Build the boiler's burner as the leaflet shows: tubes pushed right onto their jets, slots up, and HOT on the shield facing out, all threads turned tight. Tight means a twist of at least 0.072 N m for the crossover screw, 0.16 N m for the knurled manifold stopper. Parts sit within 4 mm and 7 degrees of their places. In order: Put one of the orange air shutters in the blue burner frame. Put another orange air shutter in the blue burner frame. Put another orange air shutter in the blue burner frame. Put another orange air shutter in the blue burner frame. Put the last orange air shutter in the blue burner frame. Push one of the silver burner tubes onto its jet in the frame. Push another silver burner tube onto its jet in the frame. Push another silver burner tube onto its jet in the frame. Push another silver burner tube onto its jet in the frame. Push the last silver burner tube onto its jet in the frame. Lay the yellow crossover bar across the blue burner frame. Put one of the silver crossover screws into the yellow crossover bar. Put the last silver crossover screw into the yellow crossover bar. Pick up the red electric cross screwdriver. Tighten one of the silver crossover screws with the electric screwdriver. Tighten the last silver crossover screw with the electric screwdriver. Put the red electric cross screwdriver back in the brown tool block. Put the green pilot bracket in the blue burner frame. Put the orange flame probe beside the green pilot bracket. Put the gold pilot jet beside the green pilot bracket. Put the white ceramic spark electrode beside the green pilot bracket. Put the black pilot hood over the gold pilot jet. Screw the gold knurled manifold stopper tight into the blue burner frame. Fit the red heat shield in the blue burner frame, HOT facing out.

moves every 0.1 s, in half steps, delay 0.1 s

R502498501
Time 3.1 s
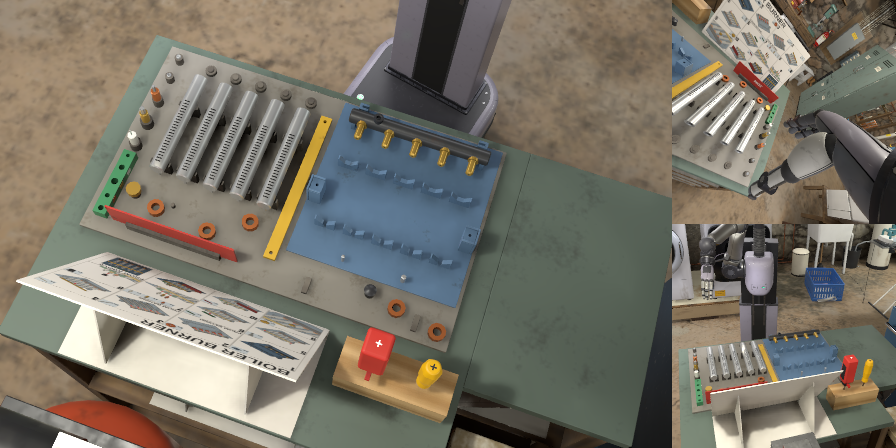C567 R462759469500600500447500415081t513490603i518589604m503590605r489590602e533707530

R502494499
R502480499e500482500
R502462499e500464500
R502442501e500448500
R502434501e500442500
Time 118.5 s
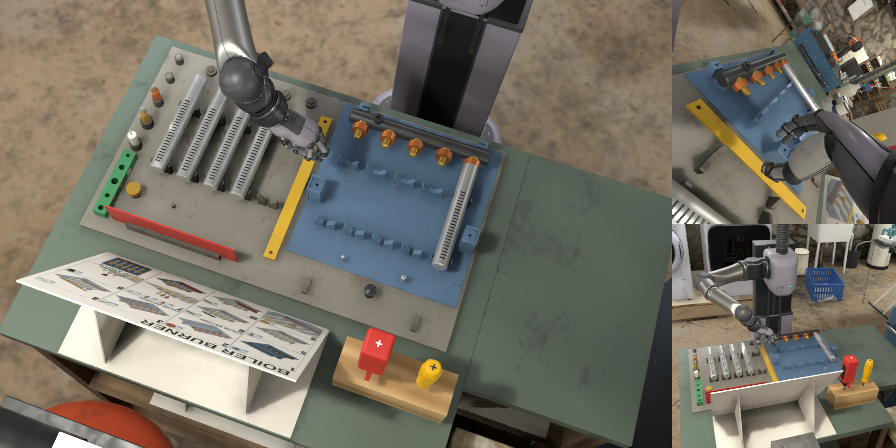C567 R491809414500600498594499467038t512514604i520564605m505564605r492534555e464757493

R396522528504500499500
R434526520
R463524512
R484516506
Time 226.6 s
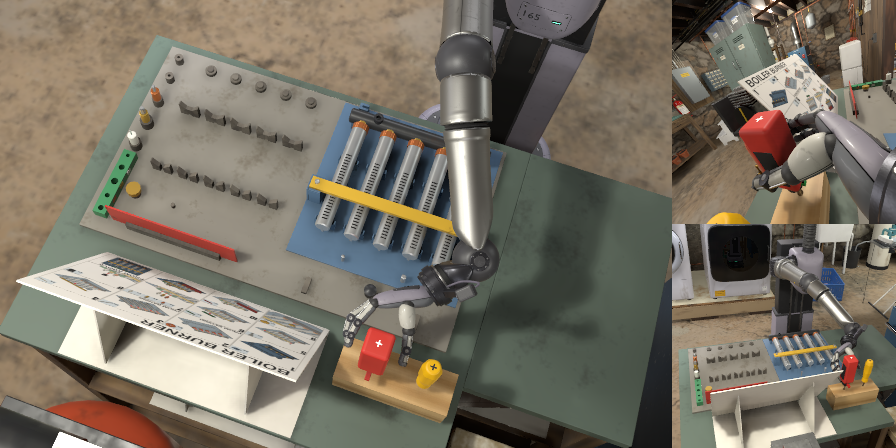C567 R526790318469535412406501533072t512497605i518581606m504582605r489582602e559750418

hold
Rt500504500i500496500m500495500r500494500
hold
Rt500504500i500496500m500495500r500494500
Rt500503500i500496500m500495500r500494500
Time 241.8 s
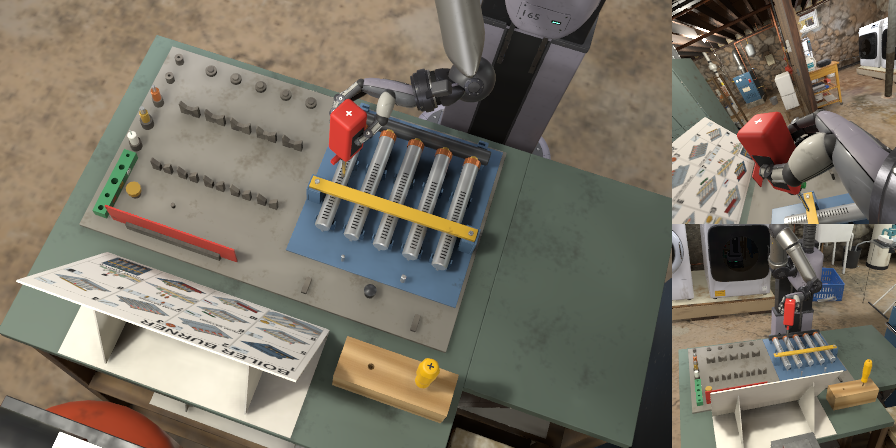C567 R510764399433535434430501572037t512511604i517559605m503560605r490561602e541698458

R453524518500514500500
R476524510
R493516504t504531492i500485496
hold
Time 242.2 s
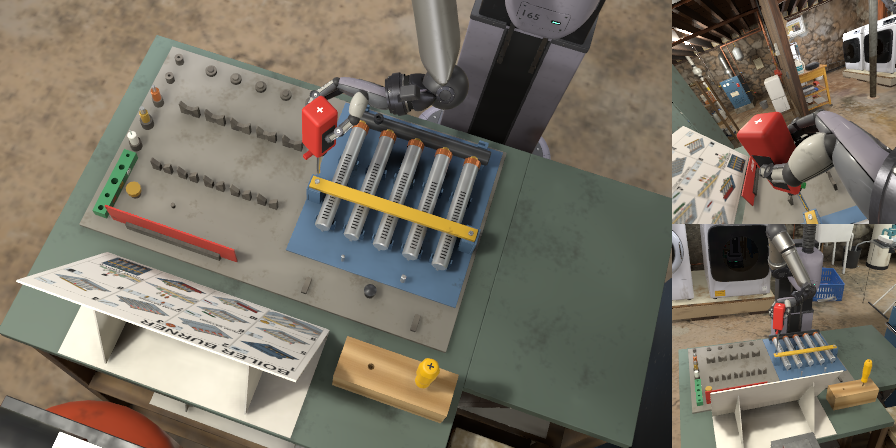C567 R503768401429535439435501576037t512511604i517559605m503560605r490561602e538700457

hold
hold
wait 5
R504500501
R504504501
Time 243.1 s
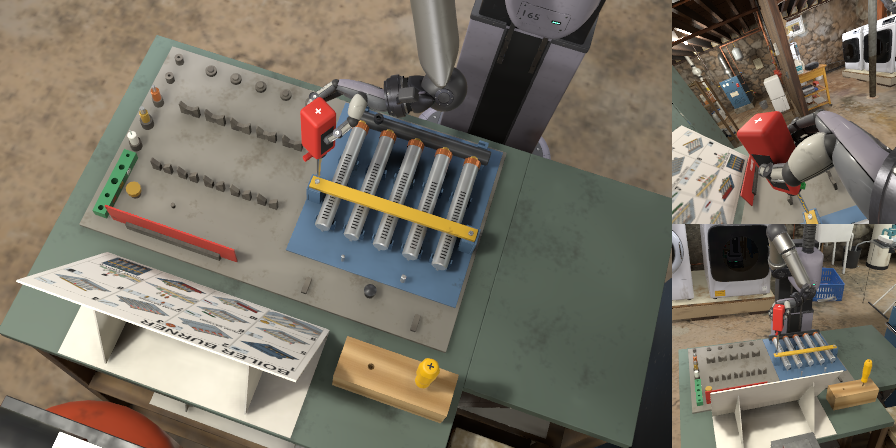C567 R503769401429535439435501576037t513511604i517559605m503560605r490560602e538700456

R502512501
R500516500
R500516500
R502512501
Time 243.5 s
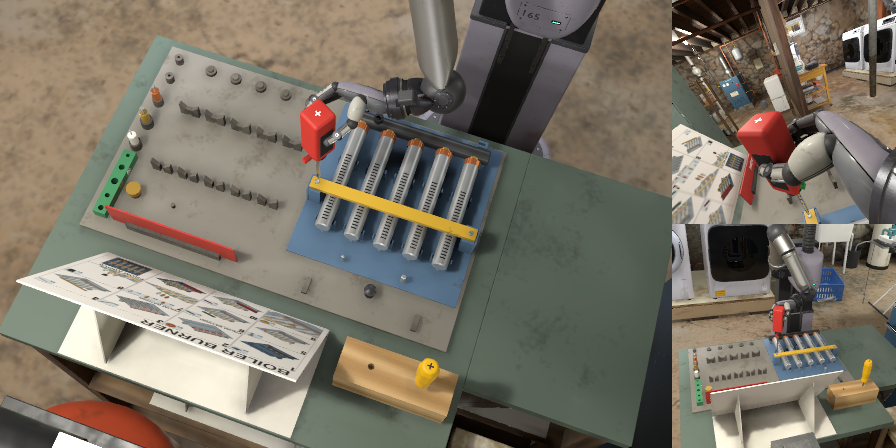C567 R503771401429535439435501576037t513511604i517559605m503560605r490560602e538701455

R502508501
R503506503
R503506503
hold
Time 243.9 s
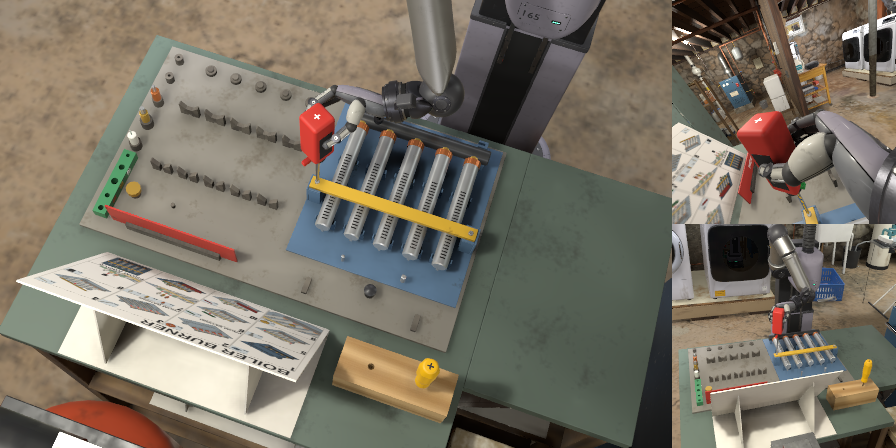C567 R503773401429535439435501576037t513511604i517559605m503560605r490560602e538702453

R504502501
hold
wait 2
R502500501
R502504501
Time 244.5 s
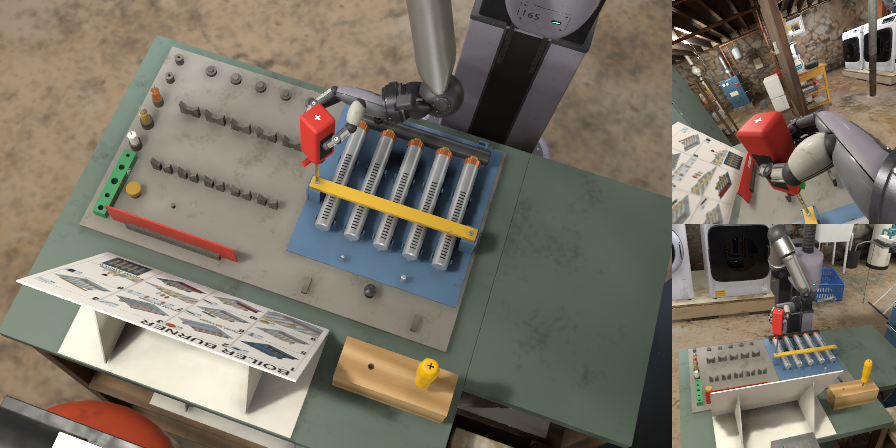C567 R503774401429535439435501576037t513511604i517559605m503560605r490560602e538702453

R502508501t502531492m500488495r499498500
R502510501
R502512501
hold
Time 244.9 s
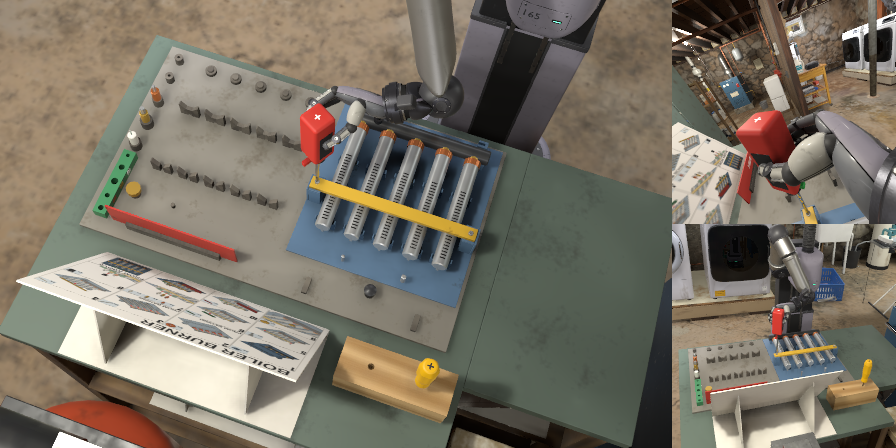C567 R503774401429534439435501576036t515511604i518559605m503559604r489560602e538703452

Rt499531492r500497499
R501510498
hold
hold
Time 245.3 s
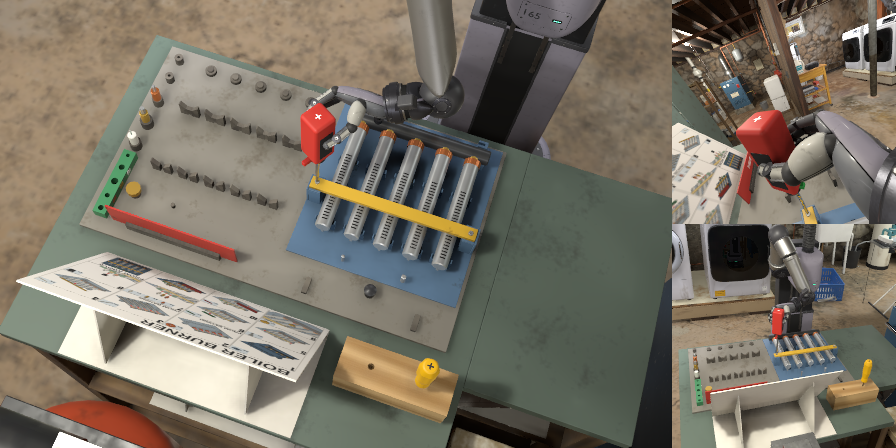C567 R503774401429534438435500576036t515510604i518559605m503559604r489560601e538703452

hold
R501510498
hold
hold
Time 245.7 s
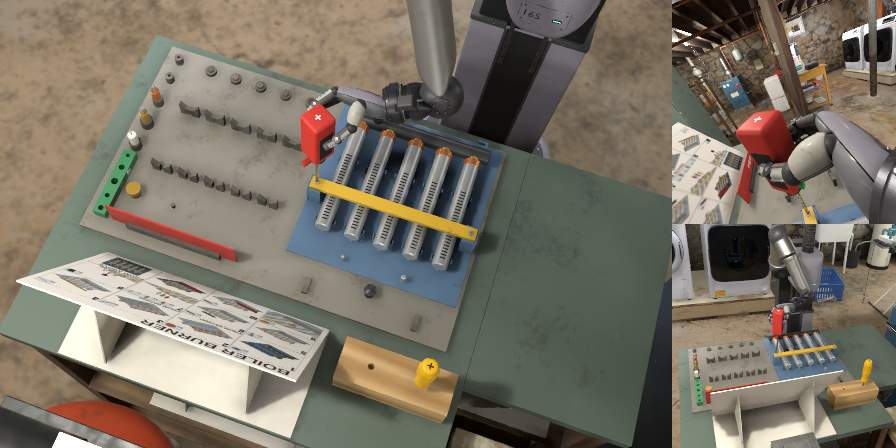C567 R503774401429534438435500576036t514510604i518559605m503559604r489560601e538703452

Rt498531492i500486496r500498500
R501510498
hold
hold
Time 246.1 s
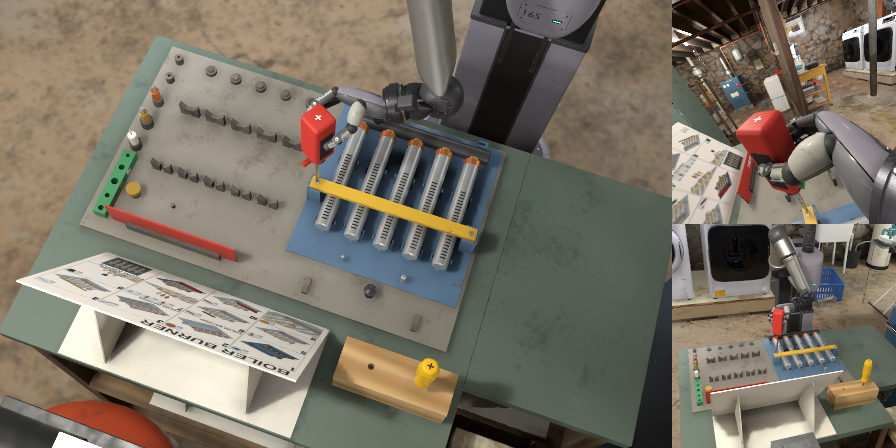C567 R503775401429534438435501576036t514510604i519559605m503559604r489560602e538703452

hold
hold
hold
Rt497531492
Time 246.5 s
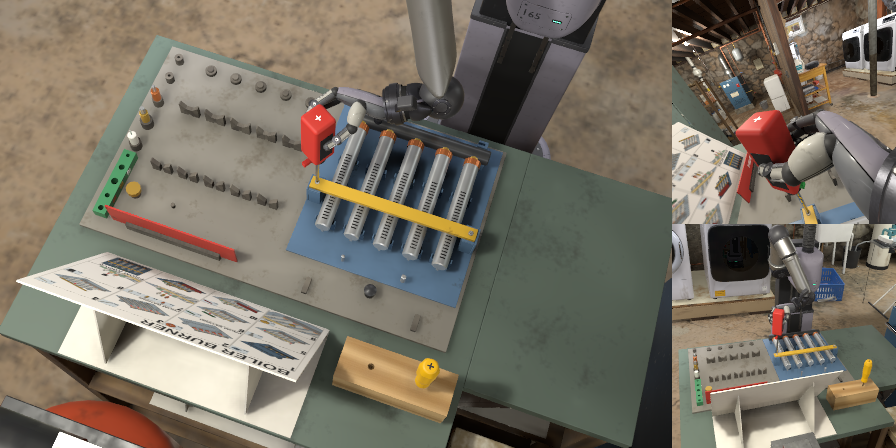C567 R503775401429534438435501576036t514510604i519559605m503559604r489560602e538703452

hold
hold
hold
hold
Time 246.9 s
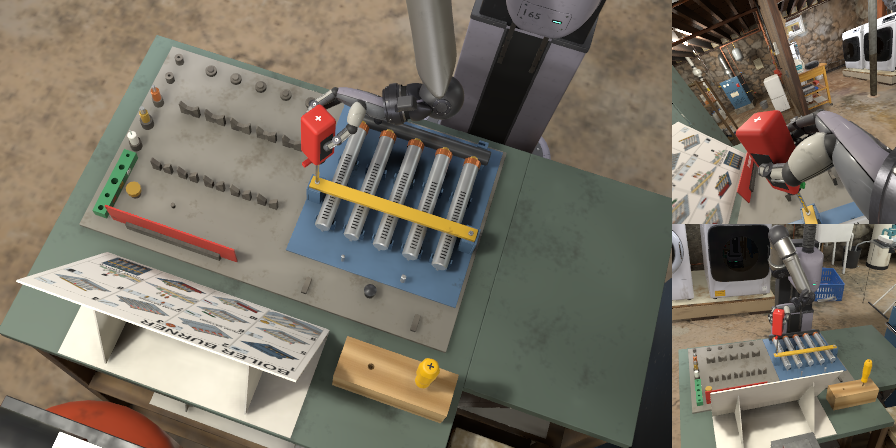C567 R503775401429534438435501576036t514511604i519559605m503559604r489560602e538703452

R500510500
hold
hold
hold
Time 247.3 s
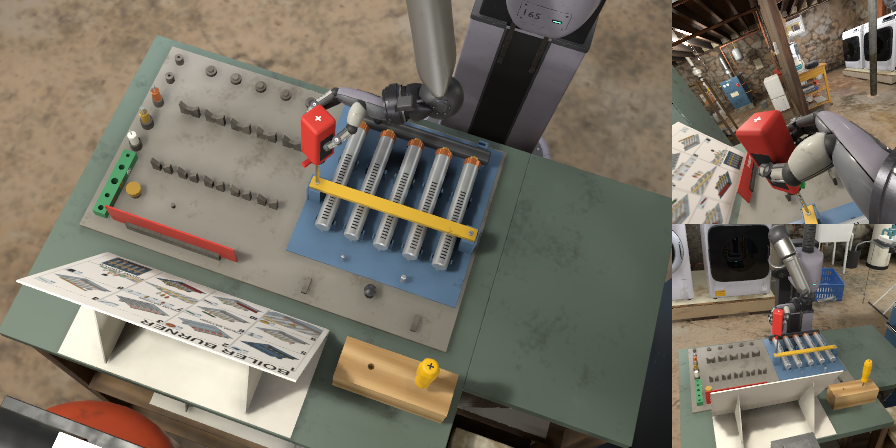C567 R503775401429534438435501576036t514511604i519559605m503559604r489560602e538703452

hold
hold
hold
Rt496531492i498486496r501497499
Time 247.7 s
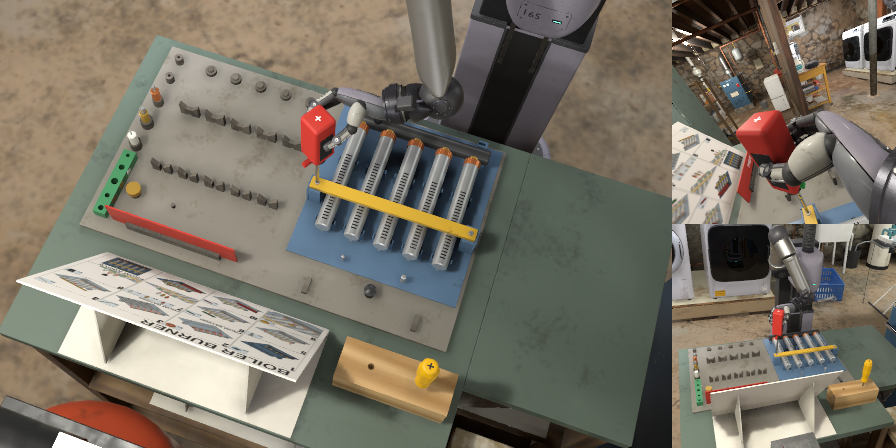C567 R503775401429534438435501576036t514511604i519559605m503559604r489560602e538703452

hold
hold
hold
R501510498
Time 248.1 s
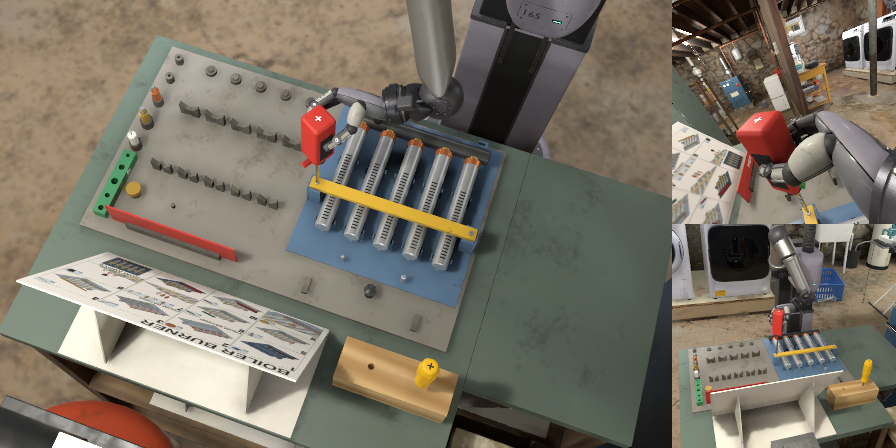C567 R503775401429534438435501576036t513511604i518559605m503559604r490560601e538703452

hold
hold
hold
hold
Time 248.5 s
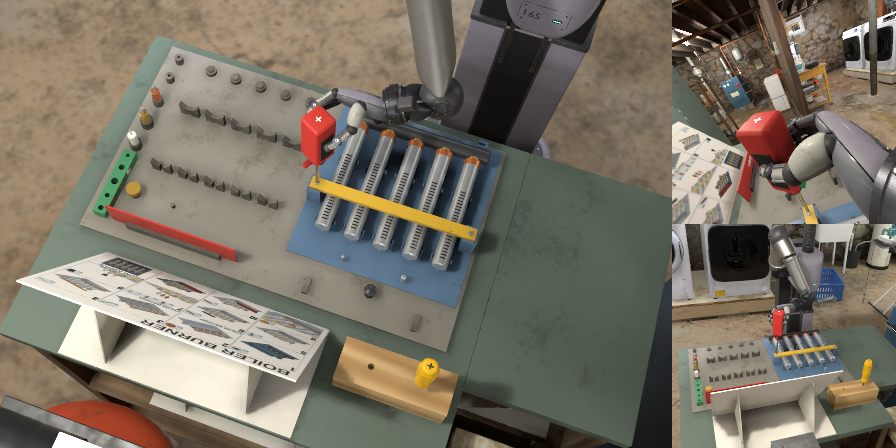C567 R503775401429534438434501575036t513511604i518559605m503560604r490561601e538703451

hold
hold
hold
R499510502
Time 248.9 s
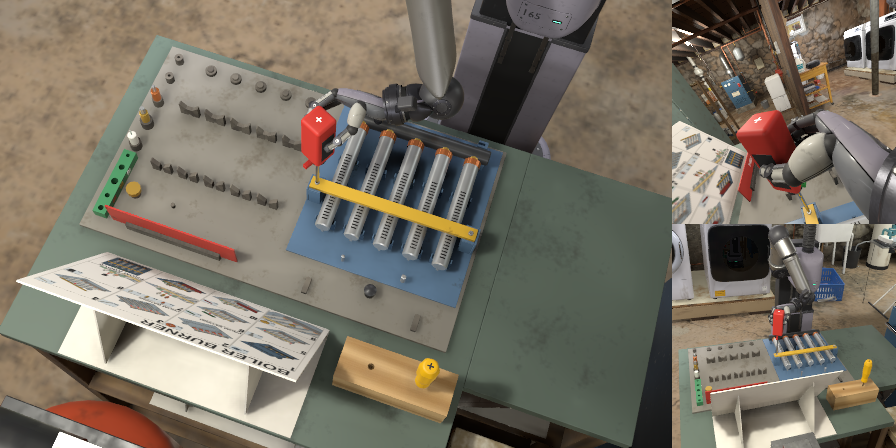C567 R503775401430534437434501575037t512511604i518559605m503560605r490561602e538703452

hold
hold
hold
Rt500530493i499485496m501486494r500496499
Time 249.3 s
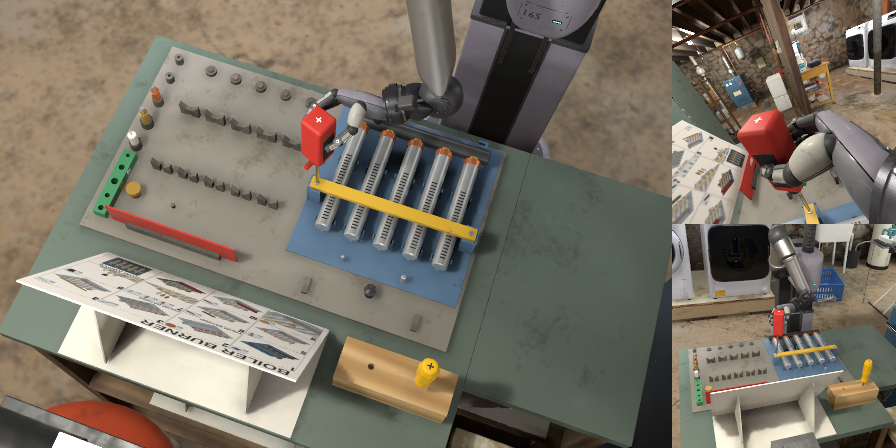C567 R504775401431534436433501574037t511511604i518560606m504561605r490562602e537703452

R499506502
R499504504502502499500
R499500504502498499500
R497492503502492499500
R497484503502488501500
R499470504502488501500
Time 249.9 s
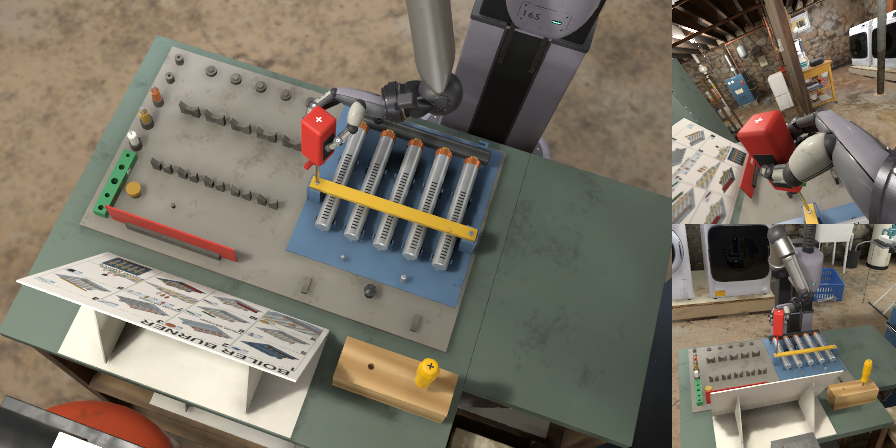C567 R503775401433535434430502572037t511511604i518560606m504560605r490562602e537702455

R499456502501490502500t502530493r500496499
R505442491501492502500
R514444475502492501500t505531493i500486496m500487495
R521452442500492500500
